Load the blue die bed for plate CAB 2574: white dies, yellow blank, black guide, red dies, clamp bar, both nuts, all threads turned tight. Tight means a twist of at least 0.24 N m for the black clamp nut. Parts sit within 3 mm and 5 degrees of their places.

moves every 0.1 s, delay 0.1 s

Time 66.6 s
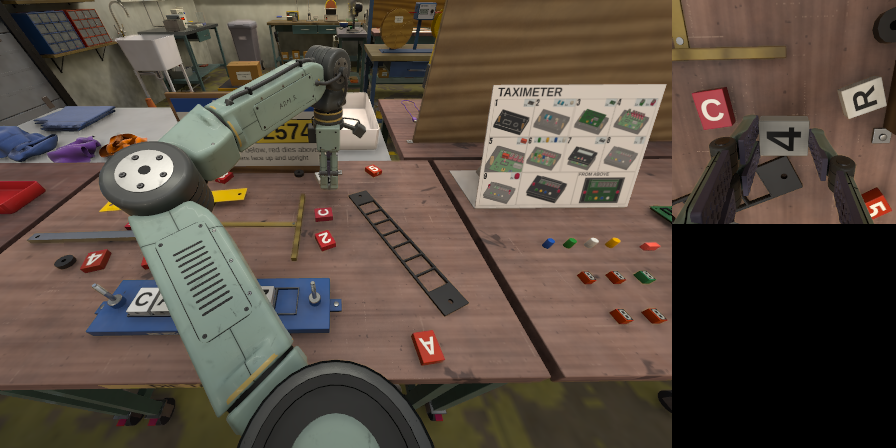C545 R495588384500600501508499600046e443547311 E500545

R491499457499547500500e473508476
R490500453499547500500e473513475
R489500450499547500500e473509470
R489500449499547500500e475502466
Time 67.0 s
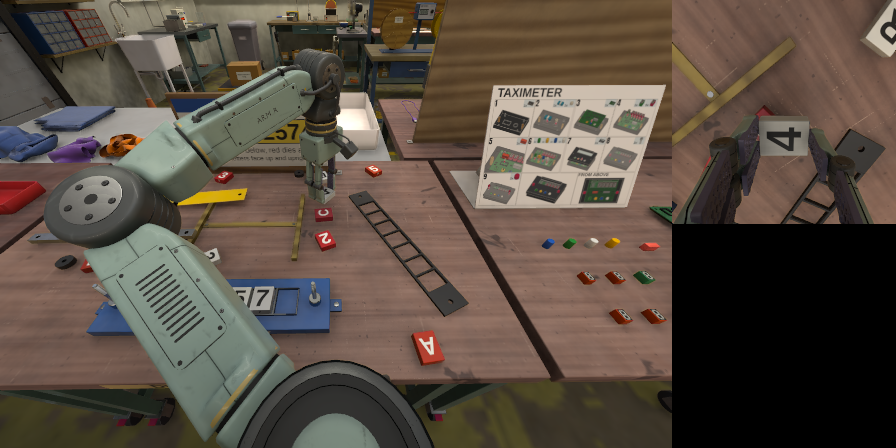C545 R491588367500600501566499575046e433551302 E500545

R489499450498547501500e478497464
R489500449499548501500e479499462
R489500449499547500500e481497459
R490500449498548500500e481500458
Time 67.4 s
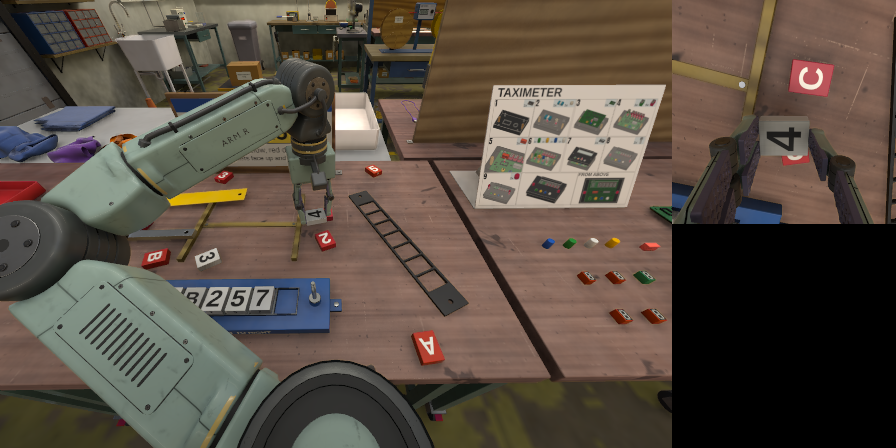C545 R487588347500600501598500518046e423551287 E500545

R490499450498547500500e485499458
R490500450498547500500e487498454
R489499450499547500500e489497450
R490499451499547500500e491500451
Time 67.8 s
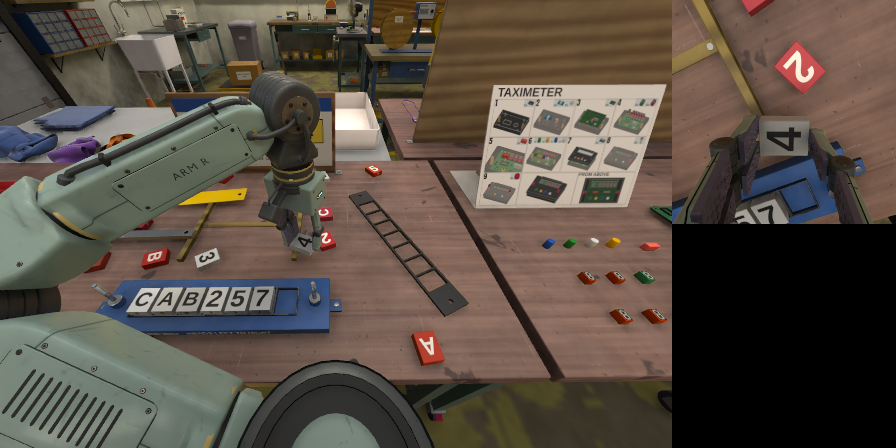C545 R483588326500600501588500453046e417551269 E500545

R490500455499547500500e494503455
R491500461498546500500e498499457
R493500470498543500500e499500466
R496500478499538500500e500499472
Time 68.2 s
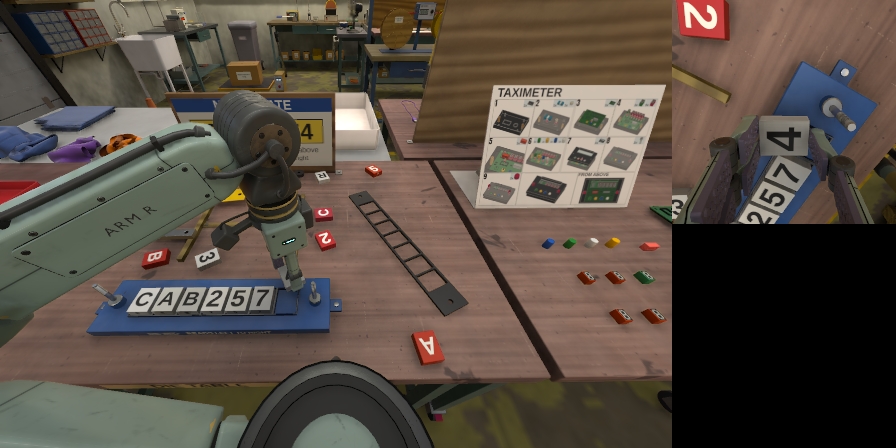C545 R479588308500600501541501409046e414551250 E500545

R498502487499526500500e499502485
R499504493499515500500e499504494
hold
R500502500
